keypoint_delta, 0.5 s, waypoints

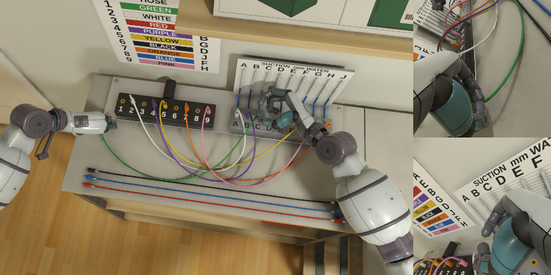R 143 950 443, -91 39 14, 15 0 99, 3, tips 24 42 133, 27 76 135, 9 54 93. L -347 1065 436, 3 93 37, -100 6 -7, 0, tips 23 -49 134, 27 -67 136, 9 -56 78. Base. Camera 1094, -1 94 35, 100 1 0

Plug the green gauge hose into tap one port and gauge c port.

R500500500t500499499i500501500m500500500 L500493500500500500500500500t502492496i502509495m500500501
